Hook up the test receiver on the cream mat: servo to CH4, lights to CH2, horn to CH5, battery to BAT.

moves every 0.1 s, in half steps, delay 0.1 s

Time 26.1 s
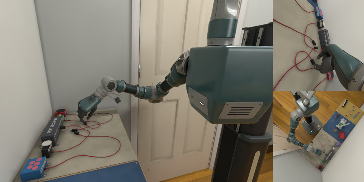C516 R434586416462589523444498417009t515530624i515564625m506544574r490540566l479539560e531567465

R502502496500512500500
R502504496500522500500
R501508494502524499500
R499510496503522500500
R500516497500516500500
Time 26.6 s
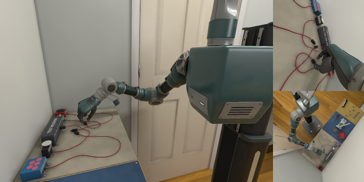C516 R434588416466590529433499426009t515530624i515564625m506544574r490540566l479539560e530569463

R502518499500508500500
R502516499500504500500
R502510496
R502504499
R502502499
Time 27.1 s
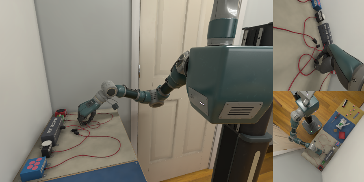C516 R434591415468590531428498430009t514530624i515564625m506544574r490540566l479539560e531572460

R502502499t501500500
hold
Rt501503500i500498500
Rt501505500i500496500
hold
Rt501506500i500495500
Rt501507499i500495500
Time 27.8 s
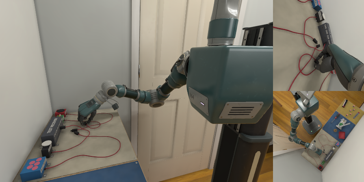C516 R434591416468590531428499430005t514531625i516560625m506544574r490540566l479539560e531572460

Rt501508499
Rt502505499i501495500
Rt502506498i501496498m500500499l500500499
Rt502511496i502491496m500500497r500500497l501501498
Rt502516495i502487495l501500497
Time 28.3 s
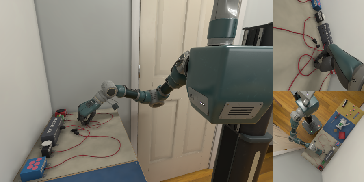C516 R434591415468590531428498430001t514534625i516557626m506544574r490540566l478539559e531572460

Rt502514495m500500497r500500497l501501497
Rm500500497r500500497
Ri502487495m500500497r500500497l501500498
Rt502513496m500500497r500500497l500500498
hold
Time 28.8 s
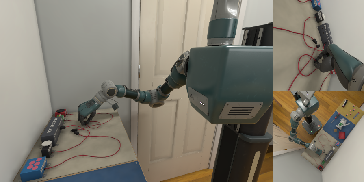C516 R433591415468590530429498430000t514535624i516557625m506544569r490540561l479539555e531572460

Rt502516495i503484494m500500497r500501497l500500498
R503498500t502519493i503481492l500501498
R503492498t503520493m500500497r500501498l500501498
R503482493500498500500m500500497r500501498l500501498
R502472486501494502500t502514496i502487495
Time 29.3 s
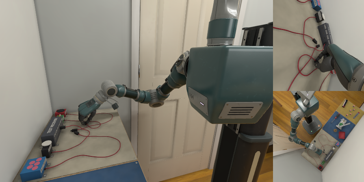C516 R434591415468590530429498430000t514536624i516557625m506544566r490541558l478541552e531571460

R501470480501484502500t502508498i502491497m500501497r499501499l500501499
R499470474500476500500r499501499l500501499
R494474467499468498500t502509497
R491478462500464500500r500501499
R488484462498462501500
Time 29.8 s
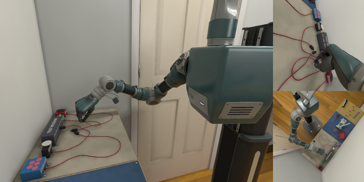C516 R432584409462590524444498417001t514535624i517557625m506545562r490542556l478542551e526568461

R488490462498460501500t502512497i501489496r500501500
R489494464498460501500t502510497i501490496
R489496464497460500500t502512496i502488495
R489500466497462500500t502515495i502487495
R487502468498462501500t502517494i502485494
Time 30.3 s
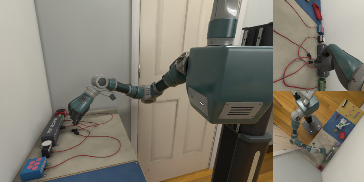C516 R429582399456590508477497403001t514535624i516557625m506545562r490543556l478542551e519565460

R488504469500462500500t503519493i503483493
R489506471500460500500t502512496i502489496
R491508472498460501500t502509497i501492497
R489508474498462501500t502510497i501491497
R490508478498464501500t502509497i501492497
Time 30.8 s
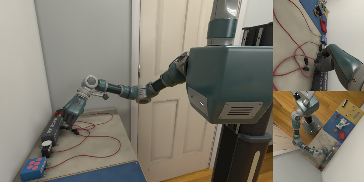C516 R425584391456589491513496401001t514535624i516557625m506545562r490543556l478542551e510563454

R491508480500466500500
R492506486500472500500
R493504490500478500500
R494504492500486500500
R494502495
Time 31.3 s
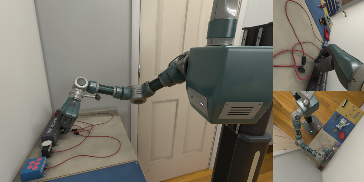C516 R423586387460589480538496408001t514535624i516557625m506545562r490543556l478542551e503561447

R497500495
hold
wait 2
R499500496500502500500t502509498
R498500494500504500500
R498500494i501492498
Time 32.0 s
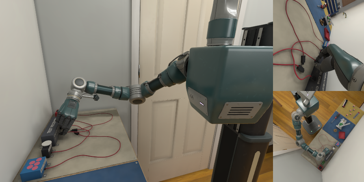C516 R422586386460590480538496408001t514535624i516557625m506545562r490543556l478542551e501561446

R497498495m500500501
R495498496
R495500496
R496500498
R496500498i502491497
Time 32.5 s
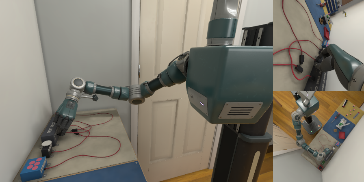C516 R420586385460590480537496407001t515535624i516557626m506545563r490543556l478542551e500561444

Rt501511497i502489496
R498500497t501512496i502487495
Rt501514495i502486494
Rt501516495i502485494
Rt502521492i503481491
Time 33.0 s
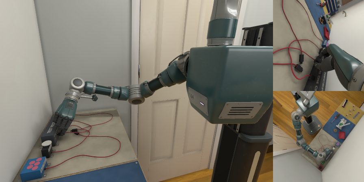C516 R420586385460590480537496407001t515535624i517556625m506545563r490543556l478542551e500560444

Rt503528488i504474487
R498500497501498502500t503529487
Ri504474486
R497500495498498501500
R493500493498498501500
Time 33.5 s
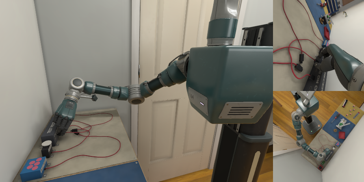C516 R420587385460590480538496408000t515536624i517556625m506545563r490543556l478542551e500560444

R490500492
R485500493501498502500
R485500493
hold
R489502495
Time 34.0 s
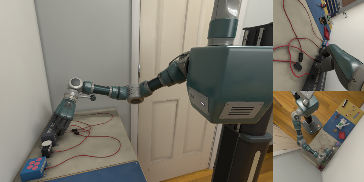C516 R418586385461590479540496408000t516535624i518556625m506545563r490543556l478542551e498559442

hold
hold
R494502495
R498502494
R500502493
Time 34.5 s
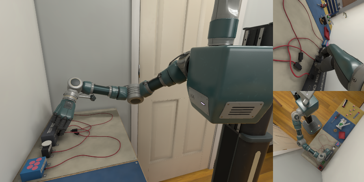C516 R418587385461590479540496408000t516536624i518556625m506545563r490543556l478542551e498559442

R500500493
R497500492
R491500491
R487500492
R484502491
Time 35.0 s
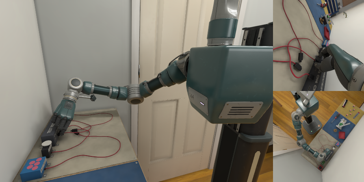C516 R418587385461590480540496408000t516535624i518556624m506545563r490543556l478542551e498559442

R484502491
hold
hold
hold
R489504491498502501500
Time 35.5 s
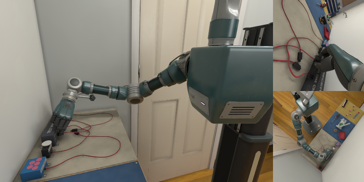C516 R418586384461590480540496408000t518536624i518556625m506545563r490543556l478542551e497559441

R489504488498506501500
R489504488t501529487i504474487
R490504490500506503500
hold
hold
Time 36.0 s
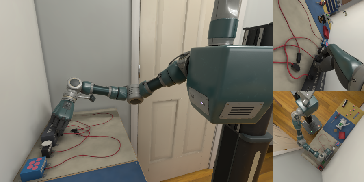C516 R417586384460590481537496407000t520536624i516556624m506545563r490543556l478542551e498559441

R498502497
R503500500
R505500504
R508498504
R508498504
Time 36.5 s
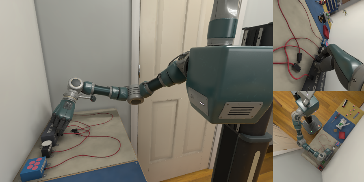C516 R418586384460589481536496407000t518536624i516557625m506545563r490543556l478542551e499560443

Rt501525489i505475488m500500499
Rt502526489i506473487
Rt503527488i506472486
Rt502521491i504478490
Rt500507498i501492498
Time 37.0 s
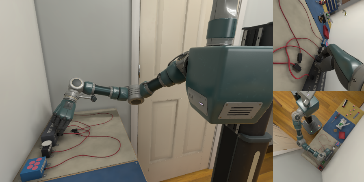C516 R418586384459589480536496407000t517537624i516558625m506545562r490543556l478542551e499560443

R503496500t500499500i500501500
R503494500t500498500
R503490500i500501499
R503484500t500497500i500501499
R506478501t500497500i499502499
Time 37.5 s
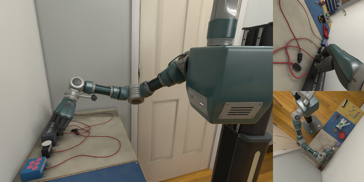C516 R418585385459589481536496407003t517535624i516561625m506545562r490543556l478542551e500560444

R511478505502494499500t500496500m500500502r500499502l500499501
R515482511502486499500t499497500i500501500m500497504r500498504l500498504
R521486527503478500500m500499505r500497505l501497504
R526490538503474500500t498499500m500499508r500499506l501499505
R530498547503468500500i500500501
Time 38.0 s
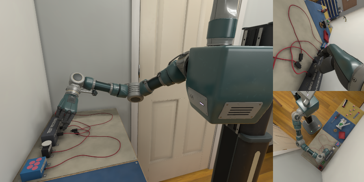C516 R422581389462590477546497411007t516531624i516563625m506543566r490540560l478539554e499558446

R532508549503466500500m500500505r500501503l501500502
R526516541504470499500r500500502l500500502
R518520526503476498500m500500502r500500502
R509520513502484499500m500500502l500500502
R506518505r500499501
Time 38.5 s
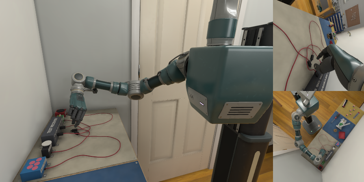C516 R428584399469590470568499426008t515530624i516563626m506543573r490541565l478539558e500555449

R506512501r500499501
hold
hold
hold
R502508499i500501499
R503516500
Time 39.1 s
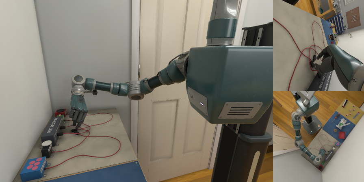C516 R428586400470590470569499427008t515530624i516563626m506543574r490540566l478539559e500556449

R502518503
R501514504500502500500
R501512504500504500500
R502512503501510502500
R503510500501522502500i499500501
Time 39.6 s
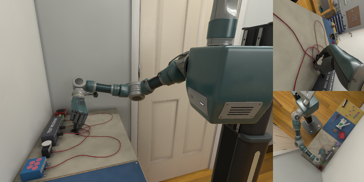C516 R428590401469590470567499426008t515530624i516563625m506543574r490540566l478539559e501557449

R502508496502532499500i499501501
R500502493500538500500
R500498493500538500500
R501500494500538500500
R501502494500536500500t501499501
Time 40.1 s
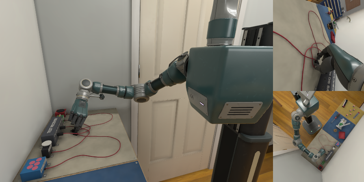C516 R428592401462591481542499409008t515530624i515564626m506543574r490540566l478539559e508561453

R502500496498524501500
hold
hold
R502502499t502499500
Rt501503500i500497500
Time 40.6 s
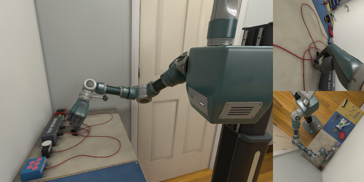C516 R427592401459590486529499404008t514530625i515564625m506543574r490540566l478539559e512563455

Rt501505500i501495500
Rt501505500i501494500
Rt501506500i501494500
Rt501507500i500494500
Rt501502499i500496499
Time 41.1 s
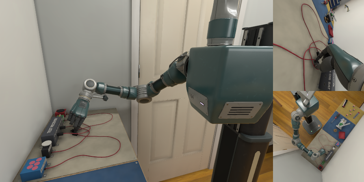C516 R427592401459590486529499404002t514534625i516558626m506543574r490540566l478539559e512563455

Rt501509497i501492497m500500499r500500499
Rt502515495i502486495m500500497r500500497l501500498
Rt502519494i503483494
Rm500500497r500500497l501501497
Rm500500497r500500497
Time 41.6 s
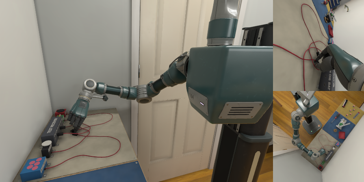C516 R427592401459590486529498404000t514535625i516557626m506544572r490540563l479539558e512563455

Rm500500497l501500498
Rm500500497r500500497l500500498
Rt503519494i503481493m500500497l500500498
R502498499t504523492i504478491m500500497r500501497l500500498
R502492499i504477491m500500497r500501497l500501498
R504478499t503520493i504480492m500500497l500501498
R506464501t502514496i502486495r500501498l500501498
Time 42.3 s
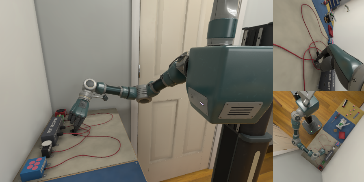C516 R427591401459590486529498404000t514536625i516557626m506544566r490541558l479540553e511563455

R497456507500496500500t502512497i499488496m500501498
R485458513498494501500t505511497i496488495r499501499l500501499
R469472519498492501500t506512497i500488496r499502499
R460490520498492501500t506513496
R461506515497492502500
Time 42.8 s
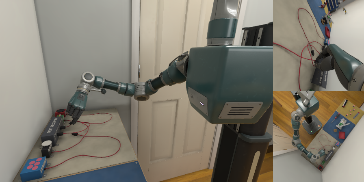C516 R424582404459590484532498405001t514535625i516557626m506545563r490542556l478542551e507559455

R467516508497492502500t502513496
R477518502498492501500
R483516497
R491510497
hold
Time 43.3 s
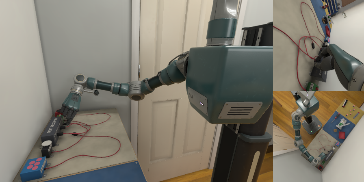C516 R415586406460589479539496408000t516536625i516558627m506545563r490543556l478542551e500556449

hold
Rt500512496
hold
hold
R502498496500496500500
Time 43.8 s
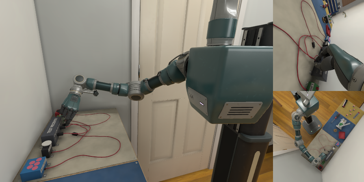C516 R415586406460589480539496408000t515536625i516558627m506545563r490543556l478542551e500556449

R500498493500494503500
R499498491
R498498494500498500500
R497498495
R495498496
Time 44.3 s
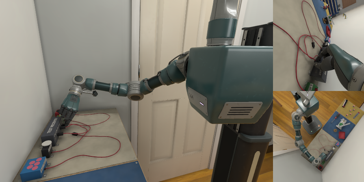C516 R415586405460589478541496409000t514536625i516558627m506545563r490543556l478542551e499556448

R495500496t500513496i503485495
R495500496t500515495i503483494
Rt500517494i503482493
Rt500519493i503480492
Rt500521492i503478491
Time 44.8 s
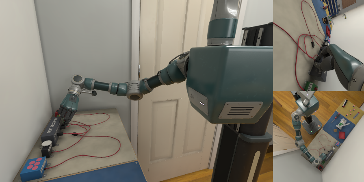C516 R414586405460589478541496409000t515536625i517557627m506545563r490543556l478542551e498555447

Rt501524491i502477490
hold
Rt502522492i500479491
R501500494501502502500t503520493i501481492
R502498496501504502500t503519494i501482493
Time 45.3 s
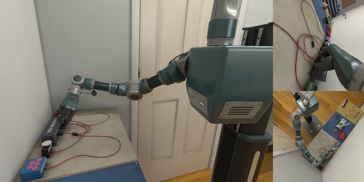C516 R414586405460589478541496409000t513536625i518556626m506545563r490543556l478542551e498555447

R502498499498504501500t503518494i502483493
Rt503517495i502484494
R500500497500502500500i503485494
Rt503517495
hold
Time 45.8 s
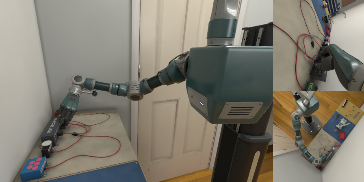C516 R414586405460589479539496408000t514535625i518556626m506545563r490543556l478542551e499556448

Rt502516495i501486495
Rt503518494i502484494
R504498499t503520493i502482493
R508498501t503521493
R508498501500504500500t503518494i501483494
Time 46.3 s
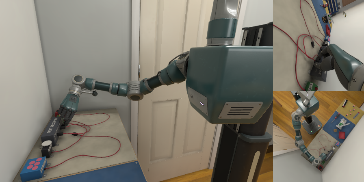C516 R414586405460589480539496408000t513536625i516557626m506545563r490543556l478542551e500556449

R506496501500508500500t503513496i502488496
Rt503510497i502489497
Ri502489496r500500501
Rm500500501
Rt502511497l501500501
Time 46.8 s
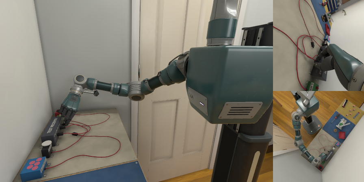C516 R415586406459589481535496407001t514535625i516557627m506545563r490543556l478542551e501557450

hold
R503500498
R500502497
R498502497
R498500497
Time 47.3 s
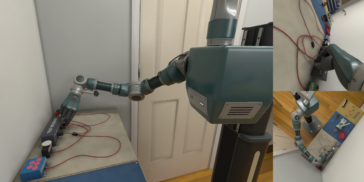C516 R415586406459589481536496407001t514535625i516557626m506545564r490543557l479542552e501557449

R498498497
R498498497
R498498497
Rt502513496i502488496
Rt501515495i502486495m500500499r500500499
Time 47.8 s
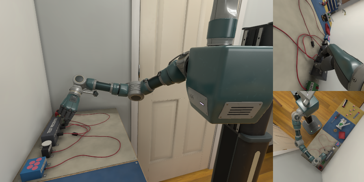C516 R414586405459589481536496407001t515535625i516557626m506545564r490543557l479542552e500556449

Rt501517495i502485495l500500499
Rt502520493i503481493
R499500496t502525491i504476490
R499500496500498503500t502524490
R498498494t502525490
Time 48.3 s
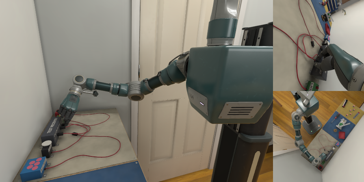C516 R414587405459589481536496407000t515536625i518557626m507545563r490543556l478542551e500556448

R498498494500498500500
hold
hold
hold
Rt504530487i504470485
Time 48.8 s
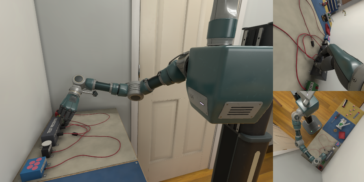C516 R414587405459589480536496407000t515536625i518557627m507545563r490543556l478542551e499556448

R497500492t504531486i504469484
R494500492t504532485i505468483
R489498491i506469484
R486500490
R484500491
